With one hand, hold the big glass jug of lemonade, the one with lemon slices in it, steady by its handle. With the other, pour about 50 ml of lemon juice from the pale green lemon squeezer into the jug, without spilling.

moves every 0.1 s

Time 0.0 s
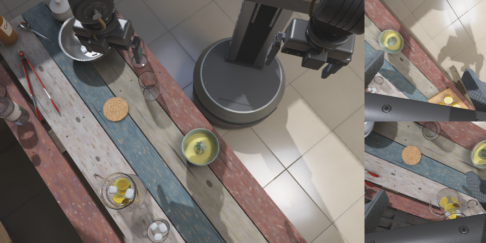C575 R463669338500600500597500474110e465600401 L563652320500600500597500474110e622584364

hold
R500501500 L500502500
R500506500e500506500 L500506500e500506500
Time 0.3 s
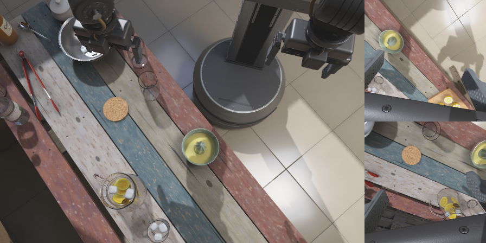C575 R463669338500600500597500474110e465600401 L563652320500600500597500474110e622584364

R500513500e500513500 L500512500e500513500
R500520500e500520500 L500519500e500520501
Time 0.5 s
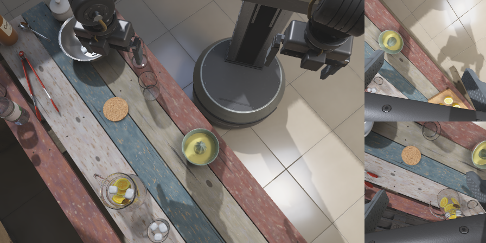C575 R463671338500600500597500474110e464602401 L563654320500600500597500474110e622586364

R500525500e499524500 L500525500e501523499
R500529500e497527500 L501529500e501525498
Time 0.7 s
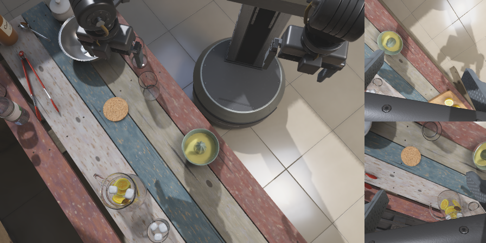C575 R463676338500600500597500474110e464606401 L563659320500600500597500474110e622590364

R501528500e498527500 L501529500e501525498
R501526500e499525500 L500526500e500525499
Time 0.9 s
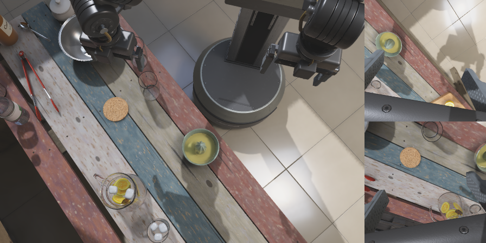C575 R463681338500600500597500474110e464612401 L563664320500600500597500474110e623594363

R500524500e500524500 L500524500e500524500
R500524501e500524500 L500524500e500524500
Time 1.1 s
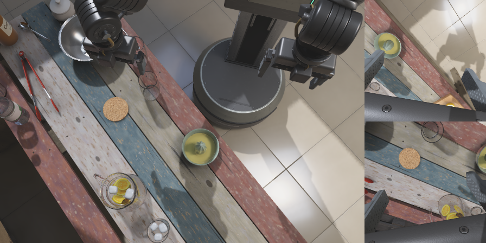C575 R463686337500600500597500474110e464616401 L563669320500600500597500474110e623599363

R500522501e501523500 L501523500e500524501
R500523500e501524500 L500523500e500524500
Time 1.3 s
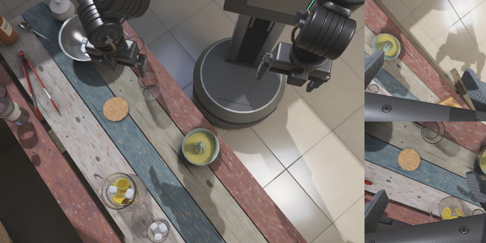C575 R463690338500600500597500474110e464621401 L563674320500600500597500474110e623603363

R500523500e500524500 L500523500e500524500
R500524500e500524500 L500524500e500524500
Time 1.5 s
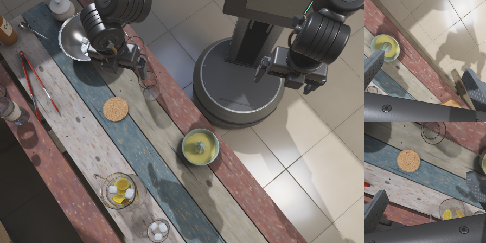C575 R463695338500600500597500474110e464625401 L563678320500600500597500474110e623608363

R500523500e500524500 L501524500e500524500
R500524500e500524500 L501524501e500524500
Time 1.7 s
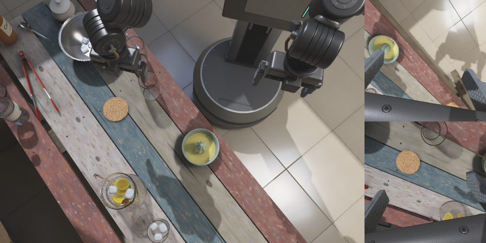C575 R463699338500600500597500474110e464629401 L563683320500600500597500474110e623612363

R501524500e500524500 L500523501e500524500
R501524500e500524500 L500523500e500524500
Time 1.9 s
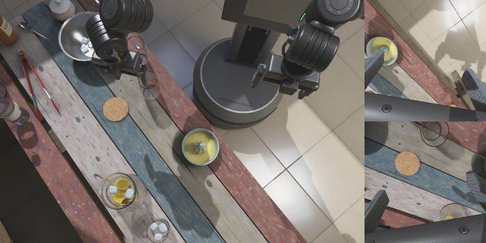C575 R463704338500600500597500474110e464634401 L563687320500600500597500474110e623617363

R500523500e500523500 L500523500e500524501
R500521500e501523500 L500522500e500524501
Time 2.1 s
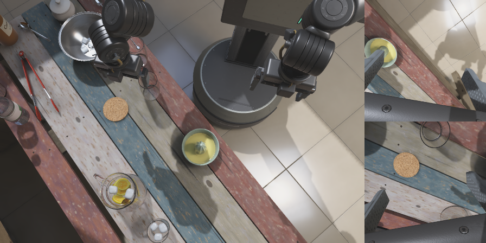C575 R463708338500600500597500474110e464639401 L563692320500600500597500474110e623621363

R500517500e504520500 L500517500e499523503
R501511500e503514500 L500511500e499516503
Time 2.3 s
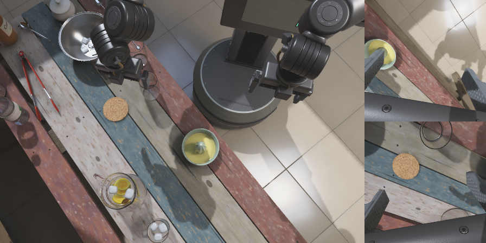C575 R463712337500600500597500474110e464643401 L563695320500600500597500474110e623626363

hold
hold
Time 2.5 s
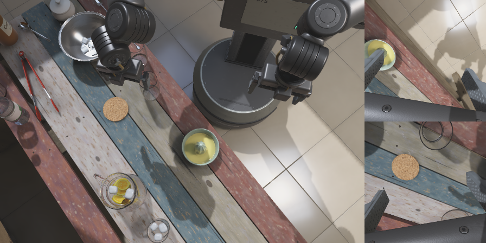C575 R463713337500600500597500474110e465644401 L563696320500600500597500474110e622628364

hold
hold
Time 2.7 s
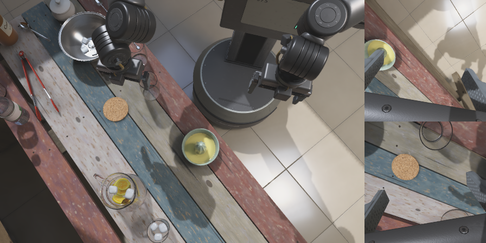C575 R463713338500600500597500474110e465644401 L563696320500600500597500474110e622628364

hold
R501503499500494501460 L497509499503496505466
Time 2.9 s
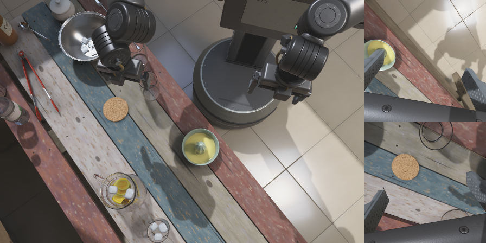C575 R463713337500600500597500474110e465644401 L563696320500600500597500474110e622628364

R504505497499487501460 L493519499506491511500
R508509492498476503460 L489531498512484518500
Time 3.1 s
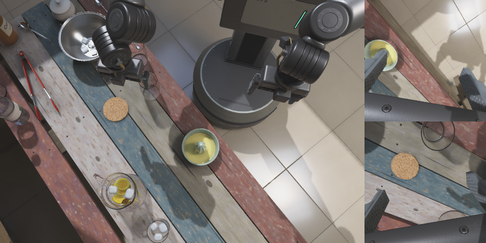C575 R463714337499600499598500481110e465644400 L562699320494600503597506479095e626629358

R512512488497469503500 L486537497517479523500
R514515486497461505460 L484538497523474527500
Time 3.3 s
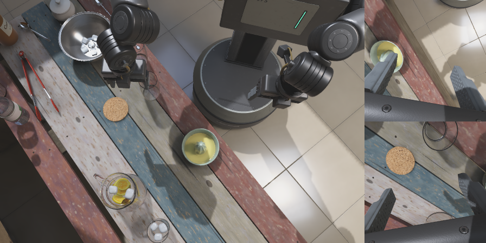C575 R465716335498600497600502500082e465644400 L559706320480597511598521492076e635634346

R515517485497457505460 L483536498528470528500
R516518485496453505460e498504495 L484532499532468526500
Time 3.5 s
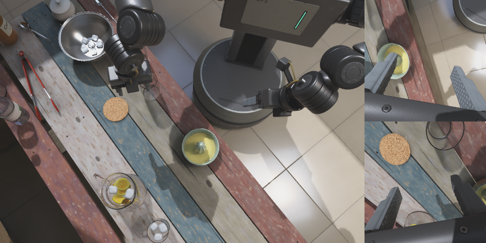C575 R468719332495600495596506527067e465644399 L556713319461589522592537515076e647645330

R516518484496453505460e495508495 L485528498535468523500
R516518484496453505500e490513493 L486524498537469521500
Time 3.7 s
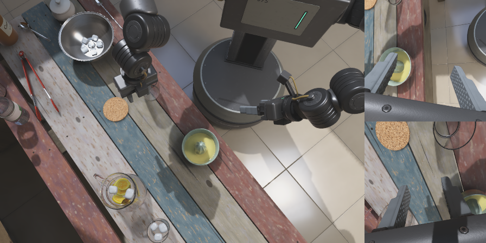C575 R471722329494599491583510554038e464646398 L553718319443577530580543541076e657659319

R516518484496453506500e488517490 L486522497539470519500
R517518484495453506500e486518491 L488521496540470517500
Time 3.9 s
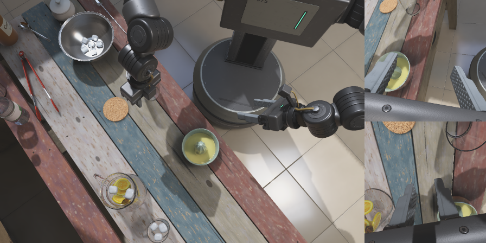C575 R474726326494599487563514576027e463648396 L551722319428561534565539566076e664674312

R518519484494453506500e489516492 L490521495541471515500
R518519484494454507500e489517491 L491519495542472514500
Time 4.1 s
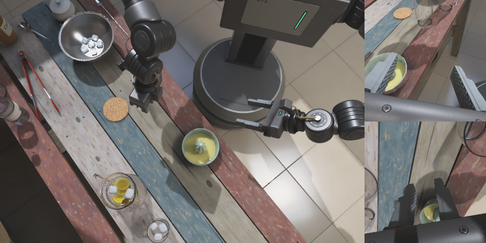C575 R477729323495598481536519591027e460652395 L548727318417545533547524585076e670689308

R518519484494454507500e490516491 L491518495543473513500
R518518483493454508500e492514491 L492518494544474512500
